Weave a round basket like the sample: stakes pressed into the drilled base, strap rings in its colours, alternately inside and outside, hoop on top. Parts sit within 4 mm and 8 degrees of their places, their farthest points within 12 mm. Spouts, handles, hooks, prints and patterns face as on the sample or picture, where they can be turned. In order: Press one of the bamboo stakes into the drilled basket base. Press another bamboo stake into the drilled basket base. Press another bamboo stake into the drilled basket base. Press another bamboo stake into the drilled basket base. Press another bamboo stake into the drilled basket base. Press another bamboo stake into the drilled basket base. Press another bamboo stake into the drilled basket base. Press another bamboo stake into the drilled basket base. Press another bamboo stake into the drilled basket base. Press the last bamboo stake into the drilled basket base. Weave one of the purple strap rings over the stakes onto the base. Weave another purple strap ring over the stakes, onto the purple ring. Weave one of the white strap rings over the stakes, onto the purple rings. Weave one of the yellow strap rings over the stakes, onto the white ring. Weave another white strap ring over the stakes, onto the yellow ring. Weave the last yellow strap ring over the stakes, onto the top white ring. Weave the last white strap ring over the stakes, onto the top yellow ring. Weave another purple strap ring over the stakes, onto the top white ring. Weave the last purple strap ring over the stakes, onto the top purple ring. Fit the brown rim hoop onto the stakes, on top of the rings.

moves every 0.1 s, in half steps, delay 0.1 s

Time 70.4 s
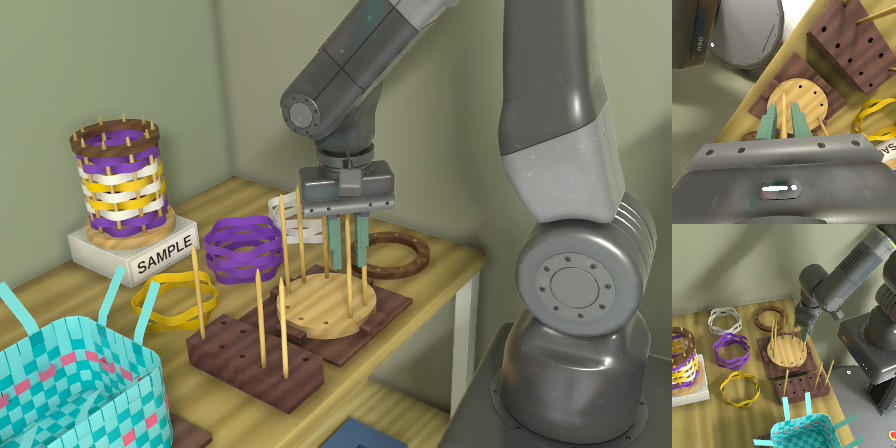C528 R496621462500600500401500487020e538488422

R500404500
R500394497
R496398493
R482420479
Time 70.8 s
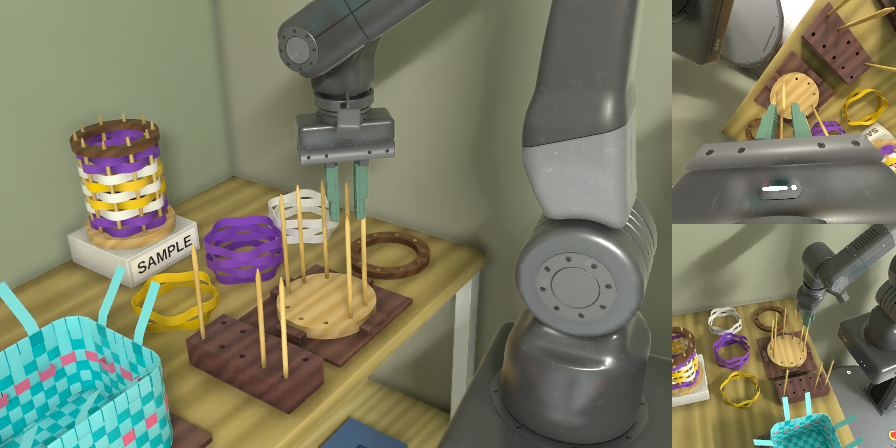C528 R496601461500600500401500487020e555487413

R465446462500500500500
R447482440499500501500
R436512426
R431528422499500504500
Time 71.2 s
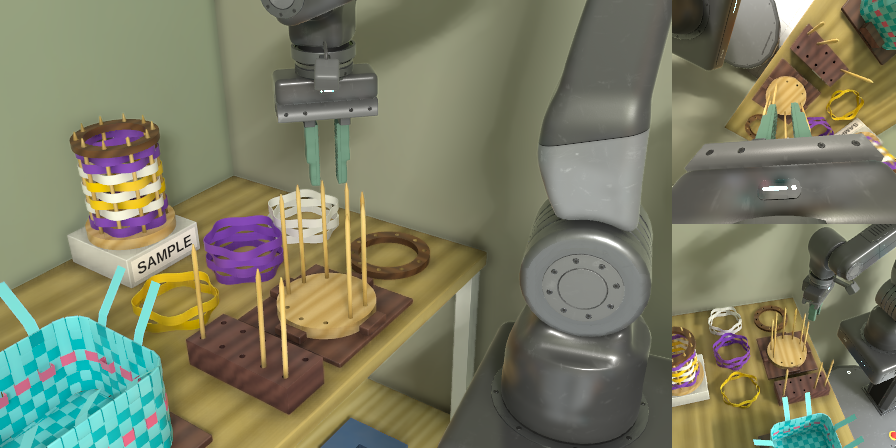C528 R488592451499600500401499487020e557487413

R430530423
R440538430
R450550443499500504500
R469568466
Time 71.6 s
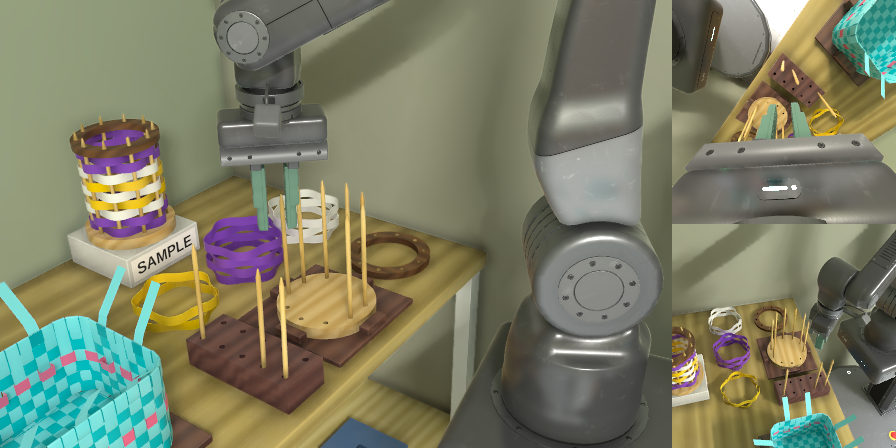C528 R474599436497600500401498487020e546487414

R487582487499500501500
R496588499
R497584500
R499570501
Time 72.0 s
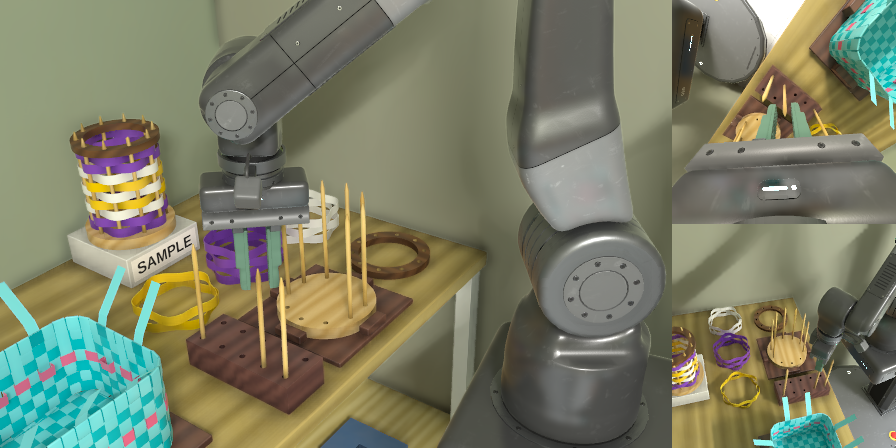C528 R471617433497600499401497487020e530490415

R500550500
R500526500
hold
hold
